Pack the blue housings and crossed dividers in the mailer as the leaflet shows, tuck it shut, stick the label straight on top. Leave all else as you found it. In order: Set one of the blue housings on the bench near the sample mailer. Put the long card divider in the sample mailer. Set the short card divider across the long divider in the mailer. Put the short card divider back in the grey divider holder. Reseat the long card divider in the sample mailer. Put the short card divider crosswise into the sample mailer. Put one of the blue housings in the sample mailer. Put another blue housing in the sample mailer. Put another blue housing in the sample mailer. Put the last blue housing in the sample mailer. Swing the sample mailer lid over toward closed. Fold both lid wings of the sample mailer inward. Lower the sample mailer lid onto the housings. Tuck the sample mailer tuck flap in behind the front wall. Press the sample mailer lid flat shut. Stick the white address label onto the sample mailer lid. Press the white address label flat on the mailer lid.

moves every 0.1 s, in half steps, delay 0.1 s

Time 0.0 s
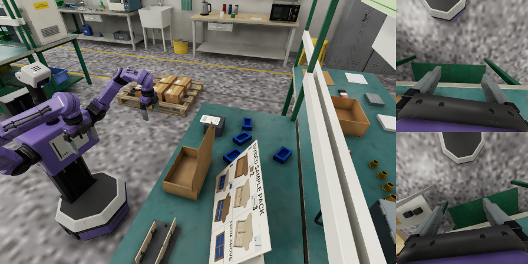C539 R375655422500600500544500590094e303626387 L434666496500600500544500590094e381634557

hold
R500498500 L500498500
R500492500e500492500 L500492500e500492500
R500484500e500484500 L500484500e500484500
R500472500e500472500 L500472500e500472500
R500462500e500462500 L498462499e500462500
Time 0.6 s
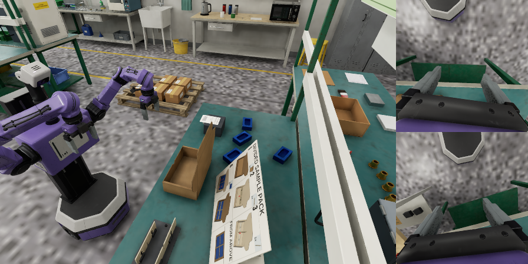C539 R375653422500600500544500590094e303624387 L434664496500600500544500590094e381633557

R500452500e500452500 L498452499e500452500
R500442500e500444500 L498442499e498444499
R498434499e501438503 L500434500e498438496
R498428499e499436504 L500426500e496434495
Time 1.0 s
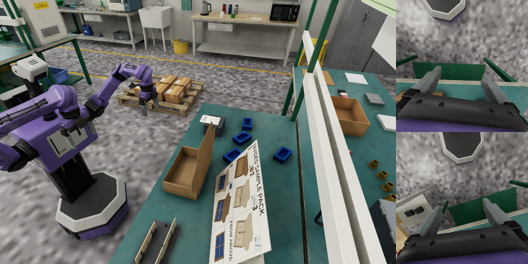C539 R375645422500600500545500590094e303616388 L434656496500600500544500590094e381625557

R500432500e499436504 L500430500e498436496
R500434500e501438503 L500432500e499436497
R500436500e501438503 L500438500e500438500
R500438500e500438500 L500438500e500438500
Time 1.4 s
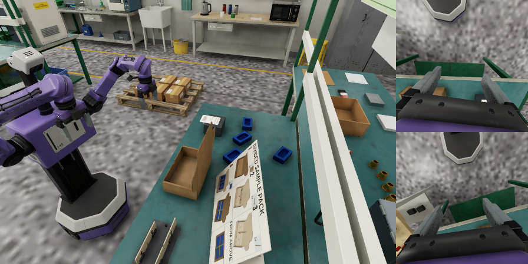C539 R375635422500600500544500590094e303607388 L434645496500600500544500590094e381615556

R500438500e500438500 L500438500e500438500
R500440500e500440500 L499440502e501440503
R500438500e500440500 L500440500e500440500
R500440500e500440500 L500442500e501440503
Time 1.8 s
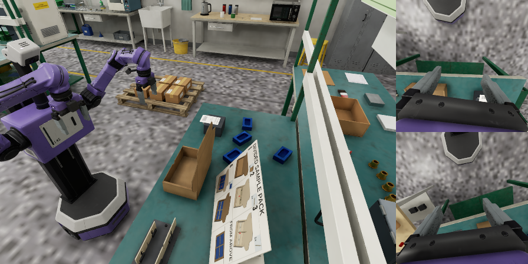C539 R375626422500600500544500590094e303598388 L434636496500600500544500590094e381606556

R500438500e500438500 L500438500e500438500
R500440500e500438500 L500440500e500438500
R500438500e500438500 L500436500e500438500
R499440502e500438500 L500438500e500438500
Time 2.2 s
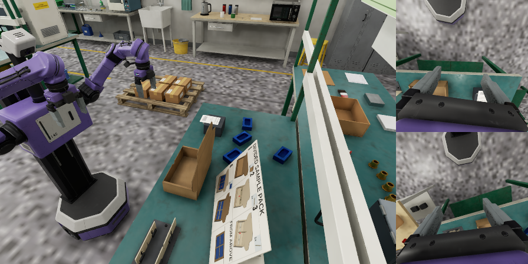C539 R375616422500600500544500590094e303588388 L434627496500600500544500590094e381597556

R499436502e500438500 L500436500e500438500
R500438500e500438500 L500438500e500438500
R500436500e500438500 L500438500e500438500
R500440500e500438500 L500440500e499438502
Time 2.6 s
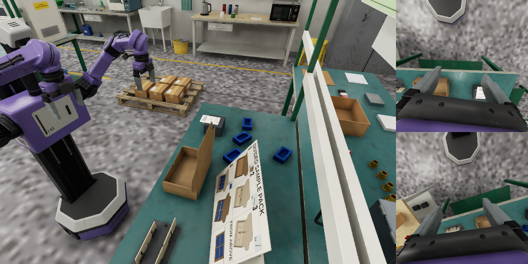C539 R375607422500600500544500590094e303579388 L434618496500600500544500590094e381587556

R500438500e500438500 L500438500e500438500
R500438500e500438500 L499438502e500438500
R498436499e500440500 L499436502e500438500
R498438499e500440500 L498438499e500438500
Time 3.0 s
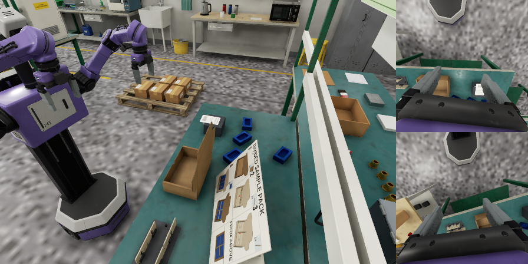C539 R375598422500600500544500590094e303570388 L434608496500600500544500590094e381578556

R498438499e500440500 L498438499e500440500
R500442500e500440500 L498440499e500440500
R500440500e500440500 L500440500e500440500
R500440500e500440500 L500440500e500440500
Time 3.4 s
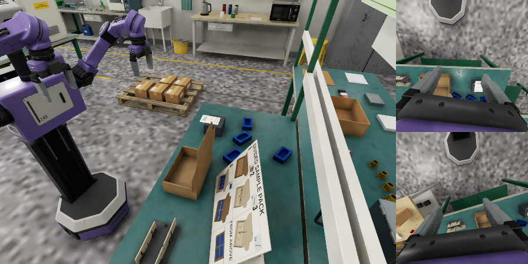C539 R375589422500600500545500590094e303561388 L434599496500600500544500590094e381569556

R500438500e500440500 L500440500e500440500
R500440500e500440500 L500440500e500440500
R500442500e500440500 L500442500e500440500
R500444500e500440500 L500442500e502442501
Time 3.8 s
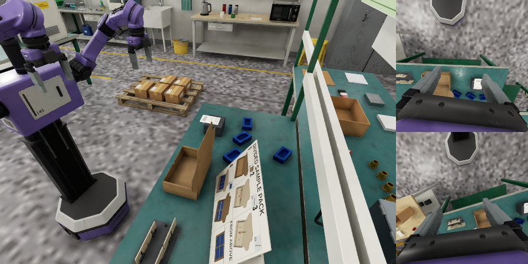C539 R375580422500600500544500590094e303552388 L434590496500600500544500590094e381560556

R500448500e501442496 L500446500e502444504
R500454500e500446493 L500454500e503448507
R500464500e500458493 L500464500e503458507
R500474500e501470496 L500476500e501470503
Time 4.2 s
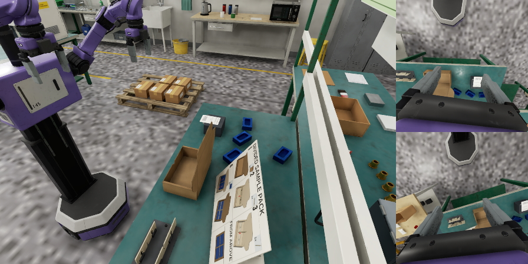C539 R375573422500600500545500590094e303544388 L434583496500600500544500590094e381552557

Le500484500
hold
hold
hold
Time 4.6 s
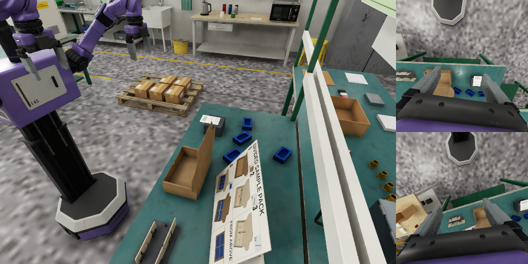C539 R375571422500600500544500590094e303542387 L434582496500600500544500590094e381550557

hold
B505500502
B513500505
B523500510
B531500514
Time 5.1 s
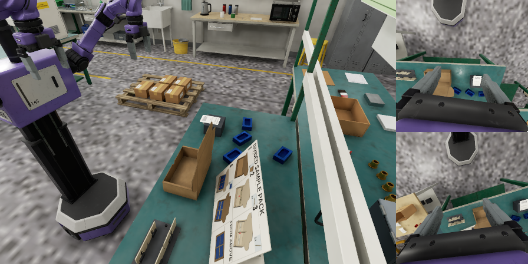C539 R377570422501600500544500590094e308542386 L435581496500600500544500590094e384550556

B539501518
B547501521
L502500501 B555501523
R502500501 B561501524
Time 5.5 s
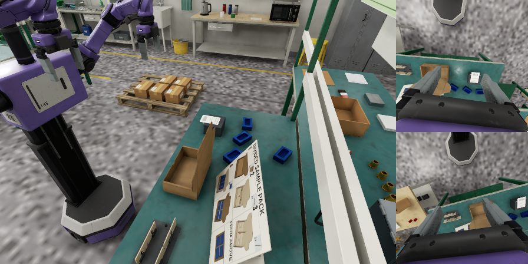C539 R396571419500600500539500592094e330542379 L450581497500600500539500592094e396550554

B566502528
B571502531
B574502531
B576502531
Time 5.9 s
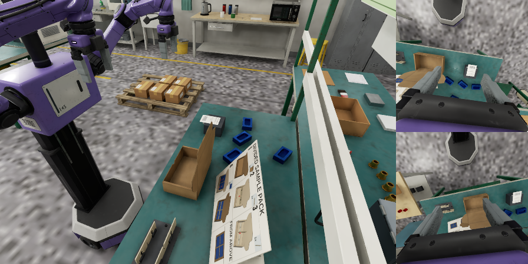C539 R426571417500600500532500595094e364542371 L473581498500600500532500595094e416550551

B577502533
L499498502 B577502533
B575502532
B573502531
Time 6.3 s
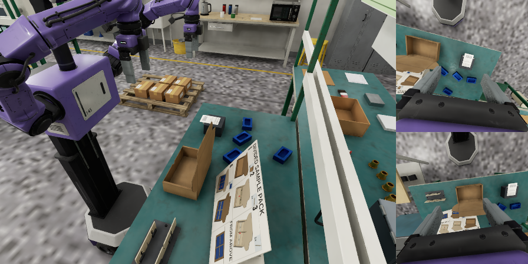C539 R460571417500600500523500597094e402542366 L500581502500600500523500597094e437550549

B570502530
B565502528
B559502525
B553502521
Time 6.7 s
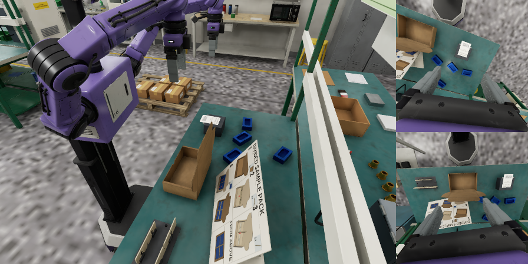C539 R490571420500600500515500599094e435542365 L523582508500600500515500599094e456550550

B545501518
L496498499 B537501514
B529501511
B520501508
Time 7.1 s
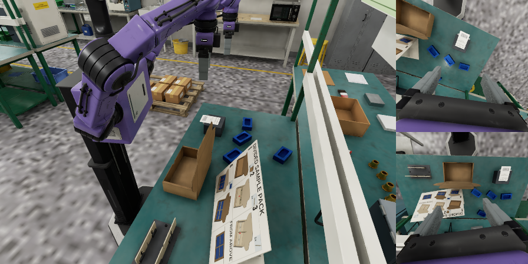C539 R509571423500600500510500600094e455542365 L538582513500600500510500600094e467550551

B510500503
B503500498
B500500490
B500500480
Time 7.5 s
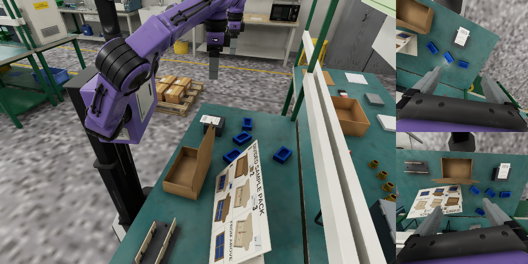C539 R513571423500600500509500600094e457542364 L541582513500600500509500600094e470550550

R499500497 L501500496 B500500468
R503502495 B500500457
B500500446
L501498496 B500500438
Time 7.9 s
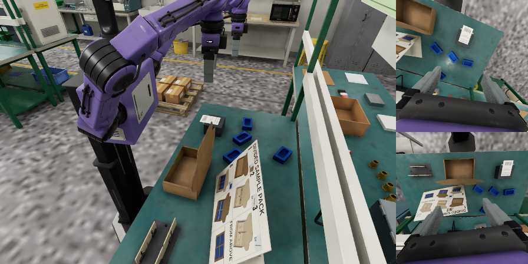C539 R509571413500600500519500598094e447542359 L546582500500600500519500598094e481550543

R495498497 B500500430
L498498496 B500500424
B500500419
R499500497 B500500416
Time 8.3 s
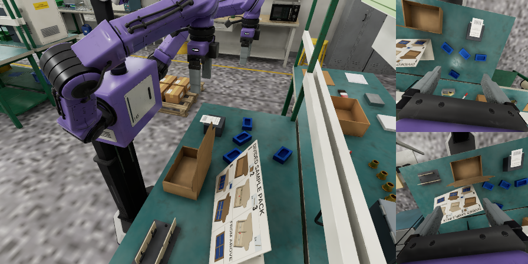C539 R499571394500600500538500593094e427542354 L553581472500600500538500593094e498550526

B500500413
B500500413
B500500414
B500500417
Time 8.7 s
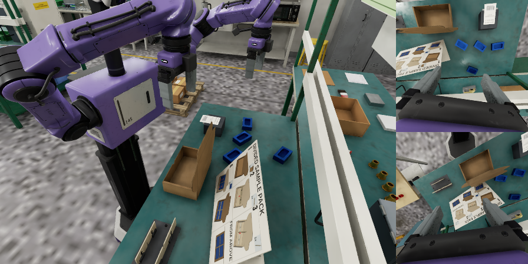C539 R483571375500600500559500581094e403542353 L554582437500600500559500581094e513550503

B500500421
B500500427
B500500434
B500500442
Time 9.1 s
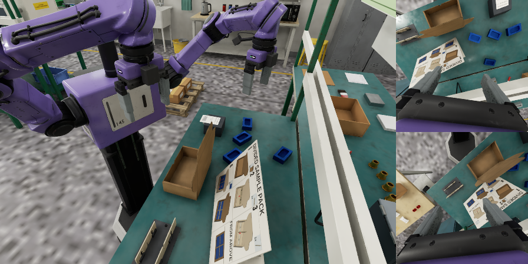C539 R465571361500600500575500566094e383542356 L547581407500600500575500566094e521550481

R501500503 B500500451
L501500503 B500500461
L502500504 B500500472
R503500502 B500500484
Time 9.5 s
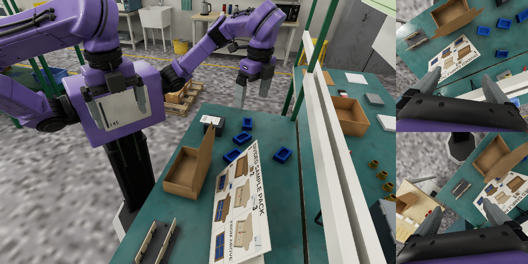C539 R452571355500600500583500556094e372542360 L540581390500600500583500556094e524550468

L503500507
hold
R503498502
hold
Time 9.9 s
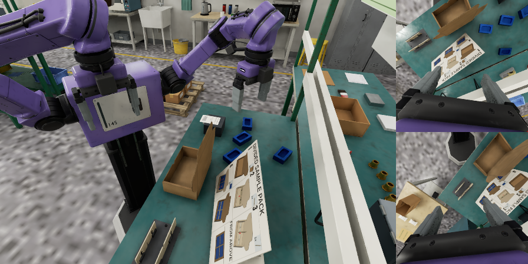C539 R451571354500600500584500555094e371542361 L539581388500600500584500555094e524550468

hold
R498500499
hold
hold
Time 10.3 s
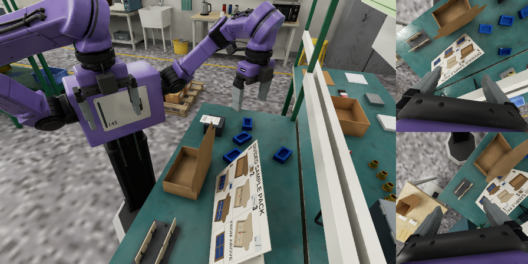C539 R451571354500600500584500555094e371542361 L539581388500600500584500555094e524550468

L511514509500500500460
L523532520498498499460
L543558536498496499460
L562582551497494498485
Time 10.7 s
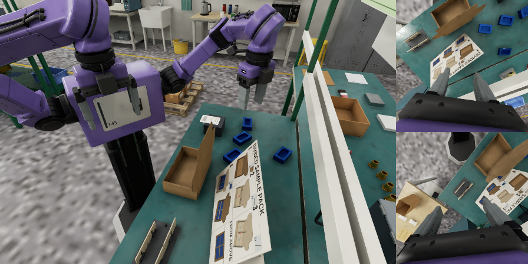C539 R451571354500600500584500555094e371542361 L541585390500600500583500555045e526552470

L577600565497494498500e550572569
L584612572497494498500e551586575
L587618575497494498500e547594577
L587622575497492498500e540596574
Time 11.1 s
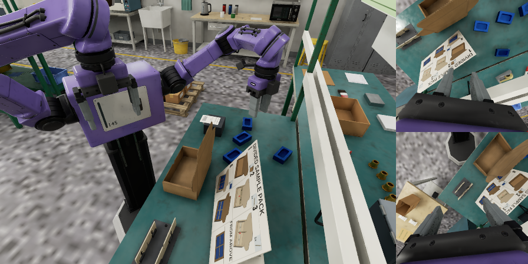C539 R451571354500600500584500555094e371542361 L553601400501600498581500558040e534564481

L587622575497492498500e531598573
L587622575498492496500e523598566
L589622576498492496500
L589622576498492496500
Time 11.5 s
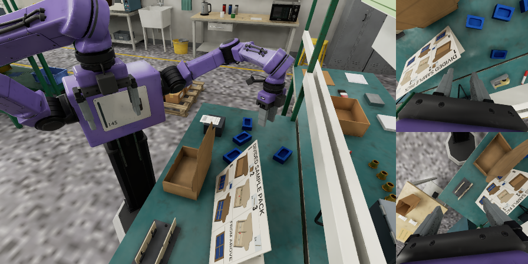C539 R451571354500600500584500555094e371542361 L567619412503600496579500561040e538578492

L589622576498492496500
L588622577498492496500
L589622576498492496500
L588622577498492496500
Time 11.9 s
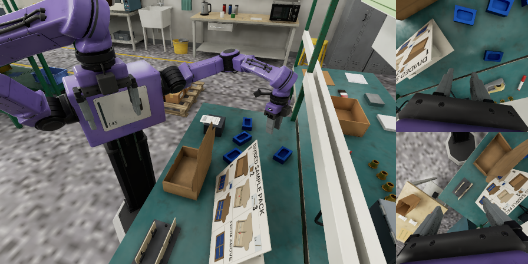C539 R451571354500600500584500555094e371542361 L580637423504600495576500564040e538591499

L591622577498492496500
L591622577498492496500
L591622577498494496500
L591622577498494496500
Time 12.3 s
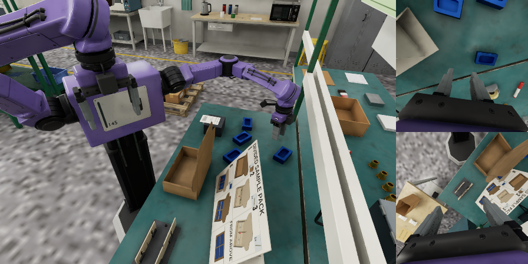C539 R451571354500600500584500555094e371542361 L593656434505600494574500567040e537597503

L591620577496492495500
L591618577496492495500
L583606570496492495500
L574590561
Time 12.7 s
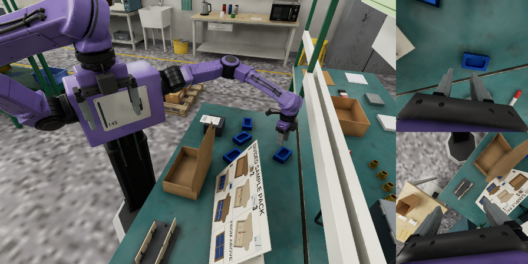C539 R451571354500600500584500555094e371542361 L606674446506600492571501570040e539597499

L558566543499496494500
L541544529
L523524513498498496500
hold
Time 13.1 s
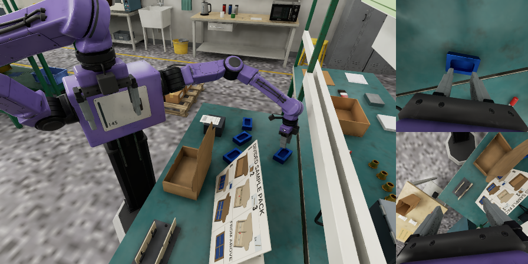C539 R451571354500600500584500555094e371542361 L614683452508599492570500571040e541596493

L504502501
hold
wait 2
L498514492
L498528484
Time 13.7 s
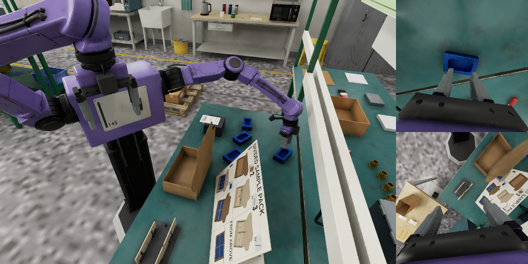C539 R451571354500600500584500555094e371542361 L614683452509599491570500571040e541596493

L498548484
L499560490
L501562496
L499558497
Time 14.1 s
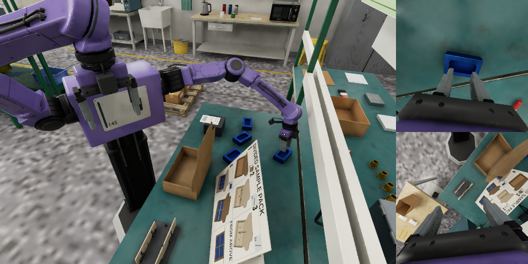C539 R451571354500600500584500555094e371542361 L614690450508599491570500571040e543598487

L500548500
L498536499
L500522500
L500512500499500497529
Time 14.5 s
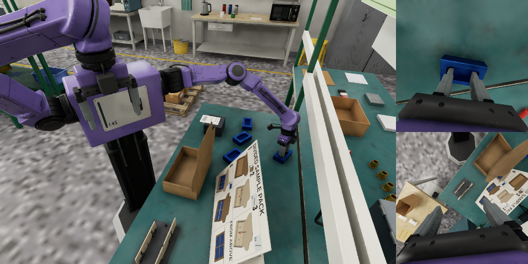C539 R451571354500600500584500555094e371542361 L614697450508599491570500572040e543600483

hold
L500502500500500500500
hold
L500498500
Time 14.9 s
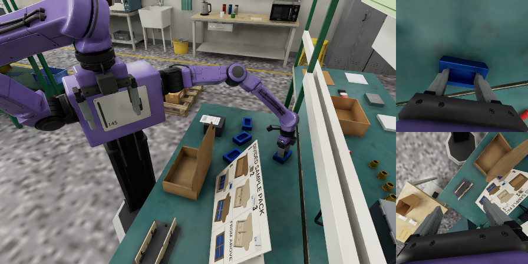C539 R451571354500600500584500555094e371542361 L614698450509599491570500572059e543600483

L500480500
L499456502e493486532
L497428501
L487406501
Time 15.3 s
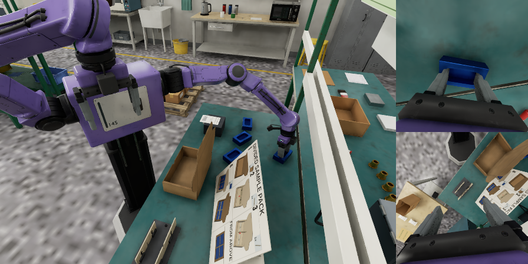C539 R451571354500600500584500555094e371542361 L614696450509599491570500572059e543599486

L468398505
L450402507
L448422506
L457444503
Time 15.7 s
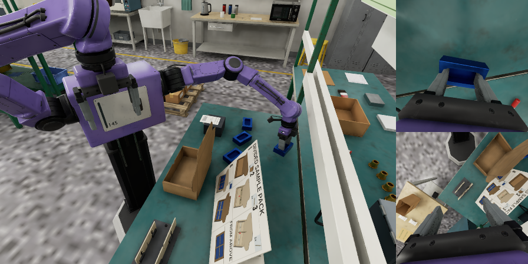C539 R451571354500600500584500555094e371542361 L610681451509599492570500572059e538599501

L474466500
hold
hold
hold
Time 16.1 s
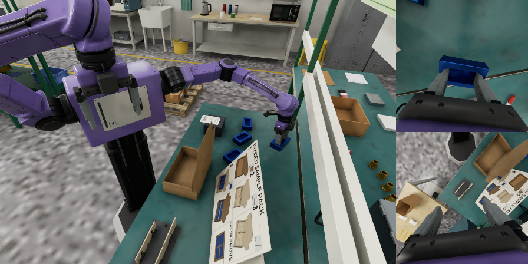C539 R451571354500600500584500555094e371542361 L606676451509599491570500572059e536603506

hold
hold
hold
hold
hold
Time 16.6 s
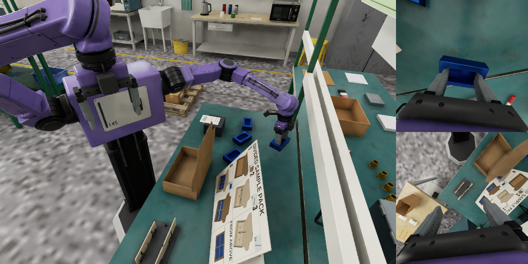C539 R451571354500600500584500555094e371542361 L606676451509599491570500571059e536603506

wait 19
B494500507
B483500522
R497498505 L498496506 B469499541
R494494516 L496494514498498499500 B457498557
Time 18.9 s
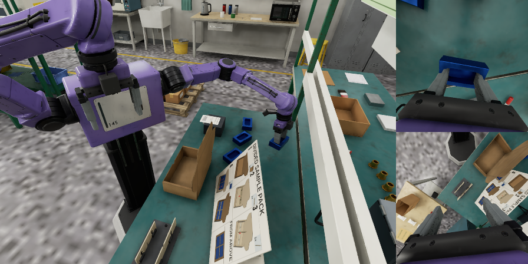C539 R453572357500600501582500557094e373542364 L604676459509599492568500574059e529603517

B448497567
L495494511 B445496571
R496498502 B447497569
R498502492 B454497559
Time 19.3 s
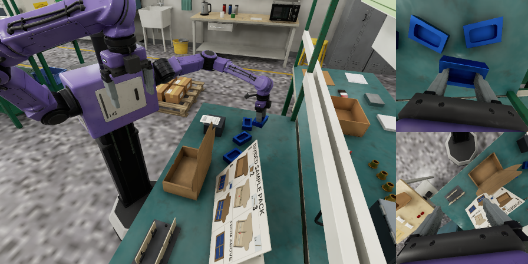C539 R457570386500600500570500572094e378542375 L586676514510599493552500586059e501604556

B464498545
L501496491 B477499529
R503502492 L504498491
R502502489 L505498489
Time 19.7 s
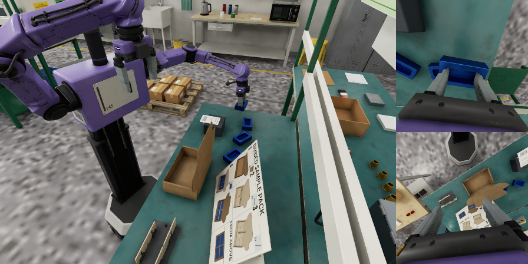C539 R455570402500600500561500579094e379542381 L569676544512599494542501591059e485604572

R503504488
hold
hold
hold
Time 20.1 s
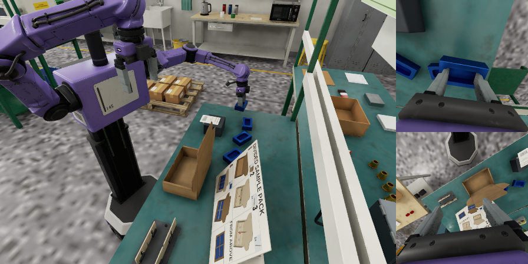C539 R456571399500600500561500579094e378542380 L571676541511599495542500591059e486603571

hold
hold
hold
hold
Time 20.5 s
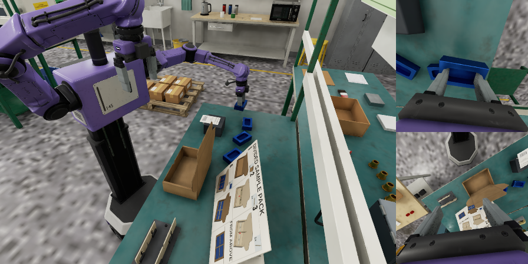C539 R456571400500600500561500579094e379542380 L570676542511599495542500591059e486603571

hold
hold
hold
hold
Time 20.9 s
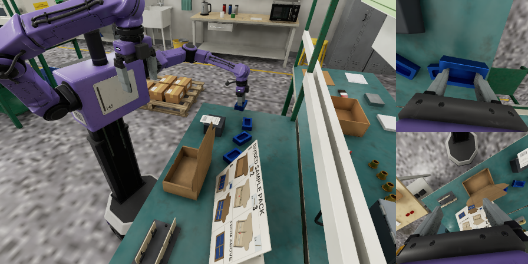C539 R456571401500600500561500579094e379542380 L570676542511599495542500591059e486603571

L498498499
L498498499
hold
hold
